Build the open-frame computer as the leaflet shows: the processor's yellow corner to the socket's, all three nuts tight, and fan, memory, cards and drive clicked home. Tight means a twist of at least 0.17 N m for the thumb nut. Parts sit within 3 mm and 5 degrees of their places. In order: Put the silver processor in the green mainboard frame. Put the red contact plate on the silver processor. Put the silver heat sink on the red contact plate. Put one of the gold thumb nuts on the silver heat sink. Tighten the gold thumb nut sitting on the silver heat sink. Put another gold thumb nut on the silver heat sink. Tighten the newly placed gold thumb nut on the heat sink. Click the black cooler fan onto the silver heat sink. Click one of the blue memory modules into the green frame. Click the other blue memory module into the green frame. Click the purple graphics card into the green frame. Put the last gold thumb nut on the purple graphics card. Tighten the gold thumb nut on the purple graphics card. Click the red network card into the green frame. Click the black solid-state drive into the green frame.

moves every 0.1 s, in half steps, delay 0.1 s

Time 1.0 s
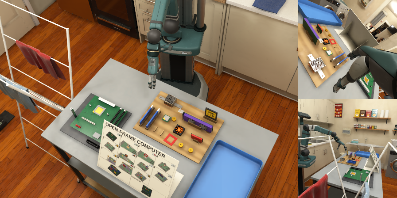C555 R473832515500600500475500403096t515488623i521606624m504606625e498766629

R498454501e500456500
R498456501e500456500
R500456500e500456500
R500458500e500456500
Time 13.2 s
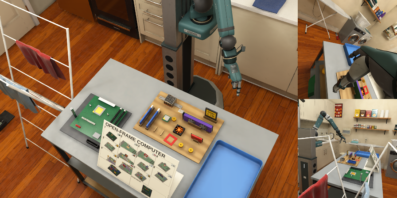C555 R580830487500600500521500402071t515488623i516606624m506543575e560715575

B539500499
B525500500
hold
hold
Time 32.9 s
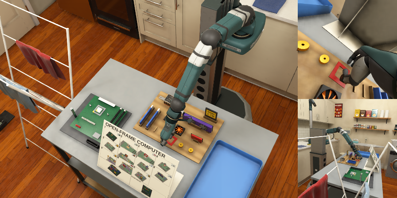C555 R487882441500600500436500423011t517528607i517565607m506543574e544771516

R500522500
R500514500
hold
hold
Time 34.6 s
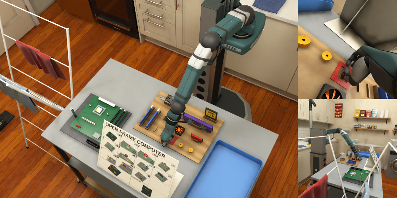C555 R487885441500600500436500423001t518534606i519556608m506543572e544773516

Rm500500497
Rm500500497
Rm500500497
hold
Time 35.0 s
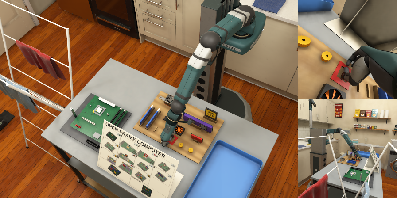C555 R487885441500600500436500423001t518534607i519556608m506543568e544773516

R500498500m500500497
R502486500
R504470498m500500497
R512458490500498500500
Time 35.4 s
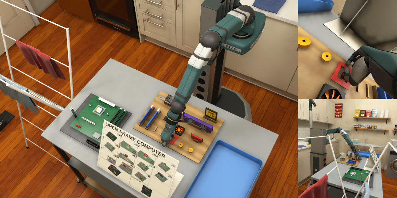C555 R487882441500600500436500423001t518534607i519556609m506543565e545771516

R522454484500496500500
R533452475500492500500t501506497m500501499
R541448469500492500500
R539454471500492500500
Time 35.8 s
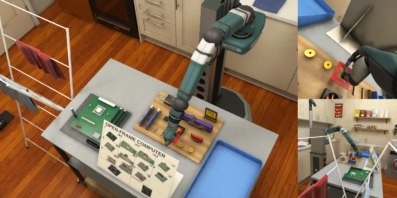C555 R493873436500600500439500421001t518534607i519556609m506544563e549763516

R532464477500494500500
R520480486
R508492494
hold
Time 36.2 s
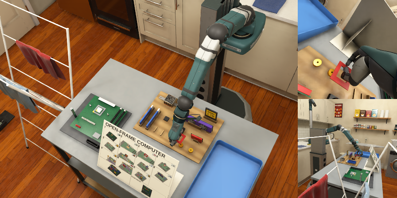C555 R497868433500600500441500419001t518534607i519555609m506544563e551760515

hold
R502500500502500498500
hold
R500500500
hold
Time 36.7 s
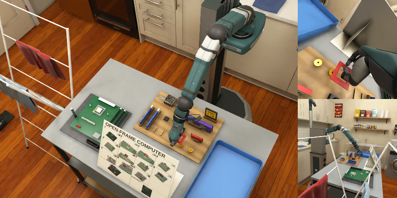C555 R497868433501600501441501419001t518534607i519555609m506544563e551760515

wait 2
B498500500
B493500500
B485500500
B475500500
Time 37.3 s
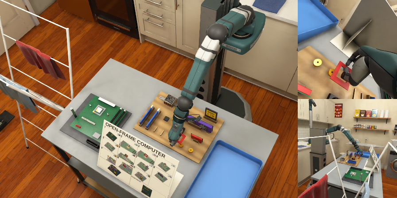C555 R496868434501600501441501419001t518534607i519555609m506544563e549760517

B467500500
B459500500
B453500500
B446500500
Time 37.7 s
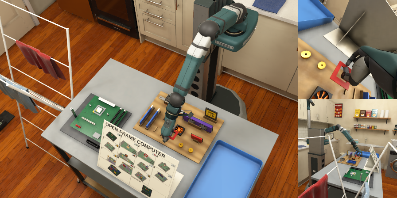C555 R484868442501600501441501419001t518534607i519555609m506544563e536760525

B440500499
B434500499
B431500499
B427500500
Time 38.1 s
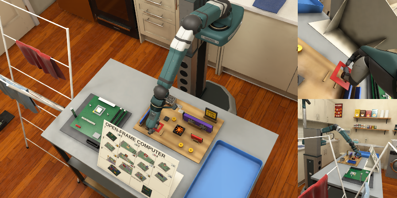C555 R463868456501600501441501419001t518534607i519555609m506544563e514760540

B425500500
B425500500
B425500499
B425500499
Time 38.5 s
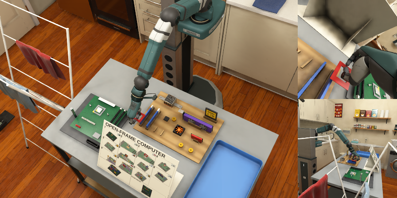C555 R437868473501600500441501419001t518534607i519555609m506544563e488760556

B426500500
B430500500
B434500500
R502500498502498500500 B438500499
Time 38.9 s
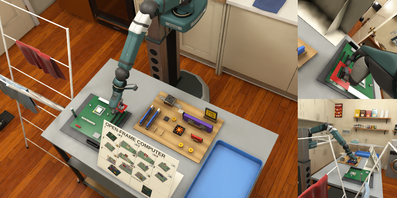C555 R412868489501600500441501419001t518534607i519555609m506544563e464760573

B444500500
R500500500500500500500 B450500500
R502500500 B457500500
B465500499
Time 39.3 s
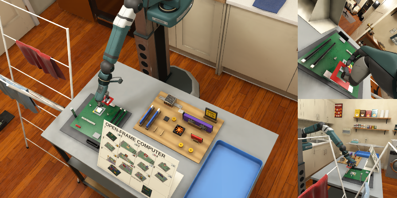C555 R394868501501600501441501419001t518534607i519555609m506544563e446761584

B473500499
B481500500
B489500500
hold
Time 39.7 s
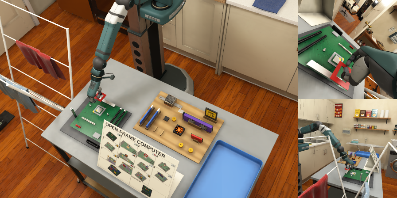C555 R385868507501600501441501419001t518534607i519555609m506544563e439761589

hold
hold
hold
hold
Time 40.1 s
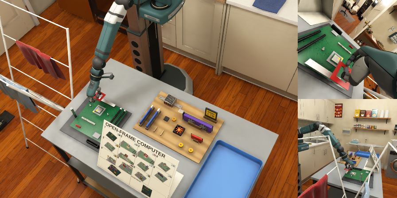C555 R385868507501600501441501419001t518534607i519555609m506544563e439761589

R499510478500498500500
R499522456500496500500
R496532440500494500500
R496532436
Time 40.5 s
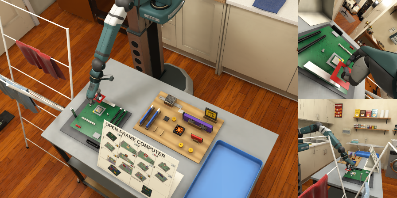C555 R384871502501600501443502418001t518534607i519555609m506544563e439769585

R499526444498496500500
R499520456
R499510474500498502500
hold
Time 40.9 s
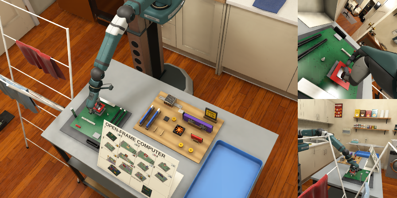C555 R384876491501600501445501417001t518534607i519555609m506544563e439782582

hold
R502500502498500500500
hold
R500500500500500500500
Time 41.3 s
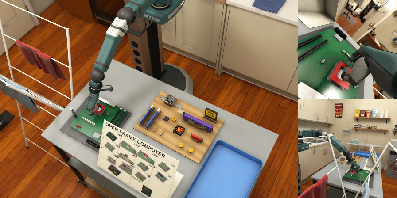C555 R384876491501600501445501416001t518534607i519555609m506544563e439782582

hold
R500500500
R500502500
R500508500
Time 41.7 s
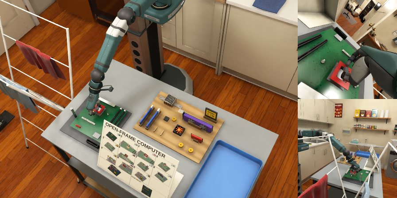C555 R384876491501600501445501416001t518534607i519555609m506544563e439782582

R498514498502500500500
R498518498
R500516500
R502508500500500500500
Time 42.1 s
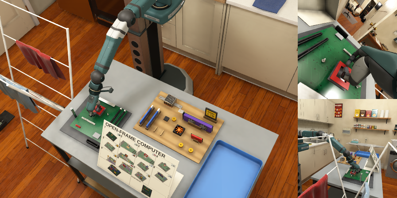C555 R383879490501600502445502416001t518534607i519555609m506544563e439786582

R500502500
hold
hold
hold
Rt501505498i501495497
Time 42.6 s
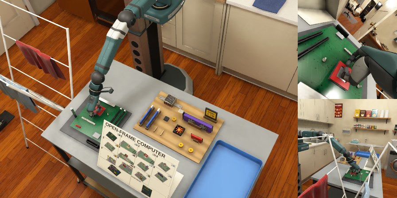C555 R383880490501600502445502416001t518534607i519555609m506544563e439786582

Rt500502499i500498499
Rt500499500i500501500
Rt500497500i500504500
Rt500495500i500506500
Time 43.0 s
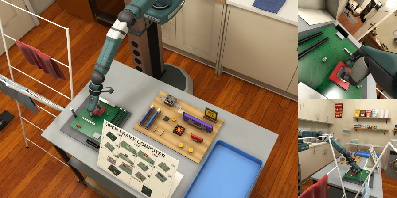C555 R383879490501600502445502416002t518533607i519556608m506544563e439786582

Rt500498500i499506500m500499504
Rm500500506
Rt499502499m500500506
R502496500i500500499m500500506
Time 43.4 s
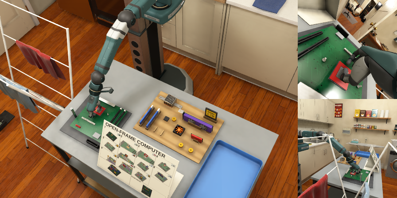C555 R383879490501600502445502416008t518530607i518562608m506544568e439786582

R502478504m500500505
R506460510m500500502
R521462533m500500502
R538476559
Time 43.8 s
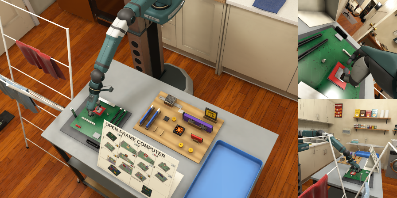C555 R384874492501600501445501416006t517531606i518562608m506544573e439777583

R552486581
R558488590500500500500
R561490596
R561490596
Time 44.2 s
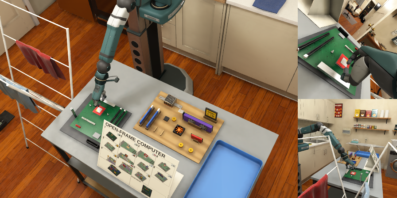C555 R395871508500600500445501416006t517532606i518562608m506544574e443756589

R561490596
R561492594
R561492596500500500500
R561492594
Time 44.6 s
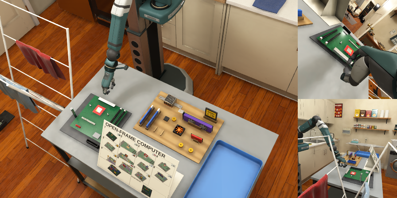C555 R409869530500600500445500416006t517532606i518562608m506544574e448742596

R561490594
R556492591
R548494577
R538496557
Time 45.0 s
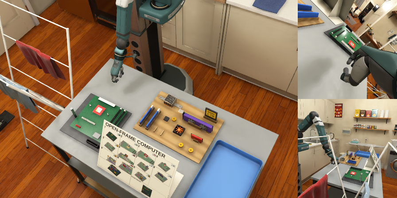C555 R420867548499600500445500417006t517532606i518562608m506544574e452733602

R521496531
hold
hold
hold
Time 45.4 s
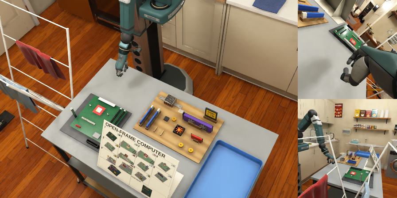C555 R423867552500600500445500416006t517532606i518562608m506544574e453731604

hold
hold
Rt501497505i499505507m500500505
Rt501486514i499517515m499504521
Rt502469517i501533516m497525542
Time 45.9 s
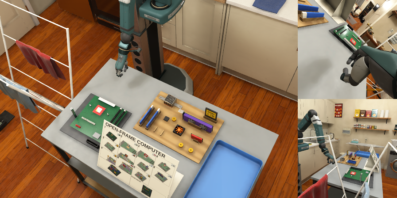C555 R423867552500600501445500416014t518527613i517570616m506543582e453731604

Rt499465512i503535508m498548543
Rt498473504i504521502m499556527
Rt497486499i503510498m501533508
Rt498494498m500519500
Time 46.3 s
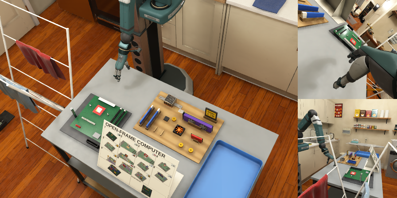C555 R423867552500600501445500416095t517491624i520603625m504599626e453731604

hold
hold
hold
B505500500
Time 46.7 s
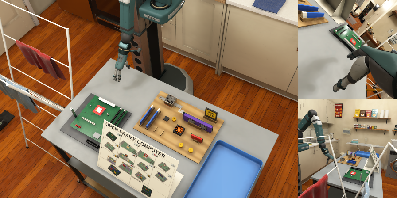C555 R423867552500600501445500416096t515489623i521602625m504606625e453731604

Rt500499500 B514500500
B527500500
R504500498500500500500 B538500500
B548500501
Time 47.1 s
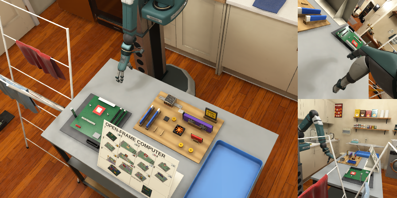C555 R430867547500600500445500417096t515487623i521602625m504606625e460731599

B556500501
B563500501
B568500501
B571500501
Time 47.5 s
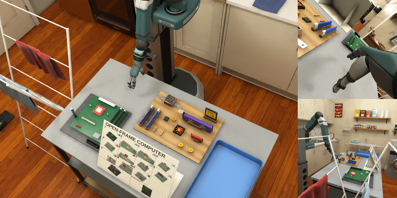C555 R451867533500600500445500416096t515488623i521602625m504606625e481731585

B571500501
B569500501
B565500501
B560500500
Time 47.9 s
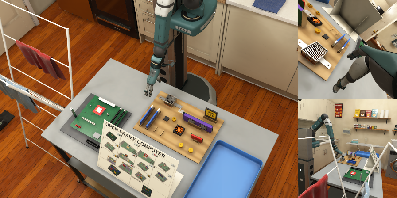C555 R475867518500600501445500416096t515488623i521602625m504606625e505731569

B552500500
B543500500
B533500501
B521500500
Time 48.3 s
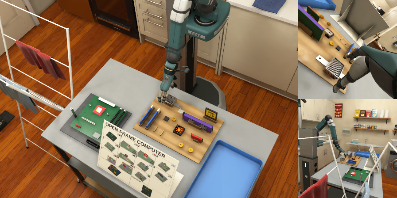C555 R491867507500600501445500416096t515488623i521602625m504606625e521731559

B510500500
hold
hold
hold
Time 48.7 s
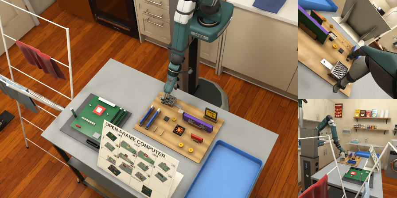C555 R493867506500600500445500416096t515488623i521602625m504606625e523731558

hold
hold
hold
R500502502t500505501i500498500m500495500
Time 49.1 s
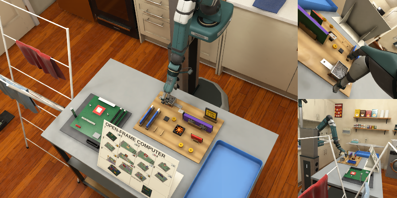C555 R493867506500600500445500416096t515488623i521602625m504606625e523731558

R500504504500502500500t500512501i500491500m500488500
R500504504t500513501m500488500
Rt500506500i500494498m500490500
Rt500505500i500500499
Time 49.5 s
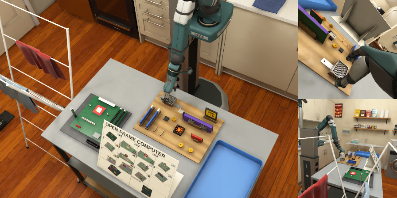C555 R493867507500600500445500417077t516500624i521592626m504593625e522732558

R500500500m500499500
R500502500t500501500i500499500m501500500
R500514500t500506500i500494500m500498500
R500526498t500501500i500499500m500499500
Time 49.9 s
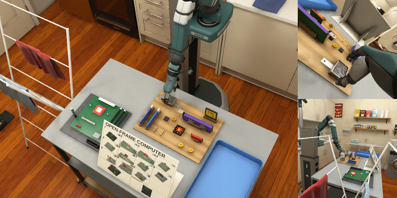C555 R493868507500600500445500417072t516503624i521590625m504591625e522732557

R500532498500500500500i501500500
R500528498
R500526500
R500522500
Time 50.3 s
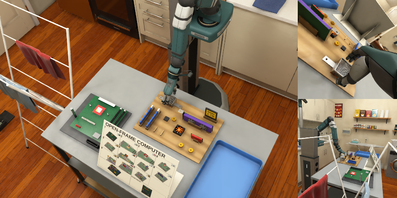C555 R493874506500600500445500417071t516504624i522590625m504591625e520737553

R500516500
hold
hold
Rt500505500i500495500m500495500
hold
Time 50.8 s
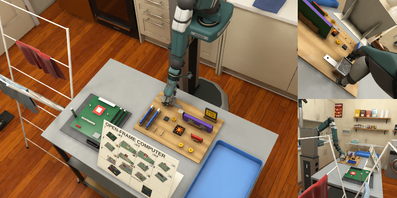C555 R493876506500600500445500417069t516505624i522589625m504589625e519739552

Rt500505500i500495500m500495500
Rt499505500i500495500m500495500
Rt499505500i500495500m500495500
Rt500504500i500495500m500495500
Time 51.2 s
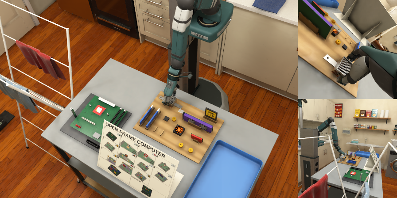C555 R493876506500600500445500417058t515510624i522583625m504584625e519739552

Rt500504500i500501500m500501500
Rt500499500i499500500m500499500
Rt500507500i499495500m500497500
Rt501514498i499489499m500494499
Rt501520497i500486498m500493498
hold
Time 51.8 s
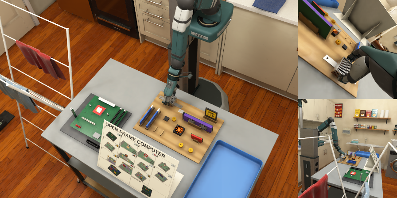C555 R493876506500600500445500417051t515514624i521580625m504581625e519739552

Rt501520497i500486498m500492499
hold
hold
R500482502
R500466500
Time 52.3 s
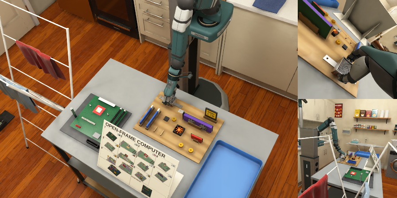C555 R493875506500600500445501417051t515514624i521579625m504580625e519738553

R500456500
R500456500
R500456500
R500460500
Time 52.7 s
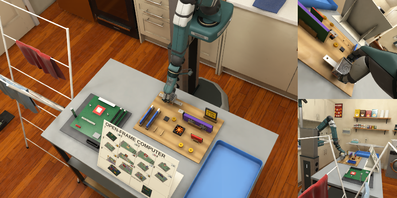C555 R493868506500600500445500417051t515514624i521579625m504580625e523731558

R500474500
hold
hold
hold
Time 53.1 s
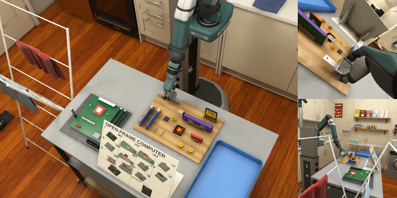C555 R493864506500600500445500417051t515514624i521579625m504580625e524729560

B497500500
B490500500
B479500500
B467500500
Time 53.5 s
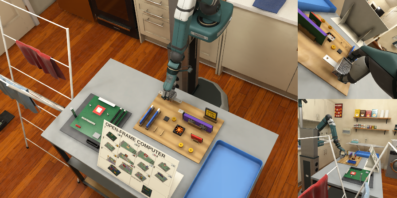C555 R490864508500600500445500417051t515514624i521579625m504580625e521729562

B456500499
B446500499
B439500499
B434500499
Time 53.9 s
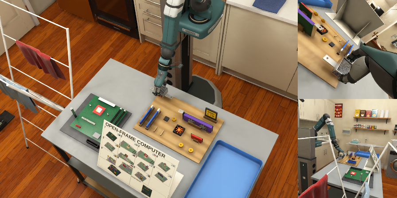C555 R475864518500600500445500417051t515514624i521579625m504580625e503729573

B431500499
B430500499
B430500499
B433500499
